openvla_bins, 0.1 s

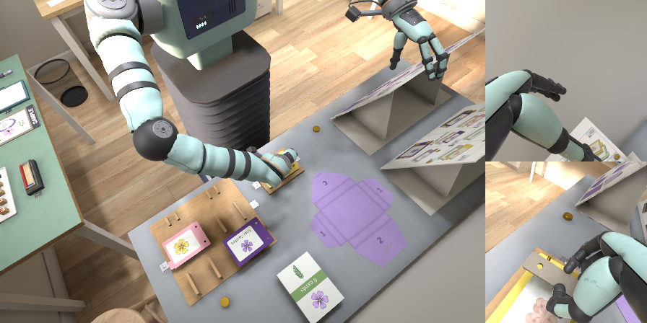R 124 0 885, -12 22 97, 83 -51 21, 9, tips 14 23 91, 15 53 92, 5 37 53. L 352 -190 569, 27 77 57, -36 -47 81, 81, tips 13 10 103, 18 -89 104, 3 -89 105. Base. Camera 819, -9 -50 -86

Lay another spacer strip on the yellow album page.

129 127 129 128 128 127 0 128 128 128 128 128 128 128 128 128 128 128 128 128 128 128 255 128 128 128 128 128 128 128 128 128 128 128 128
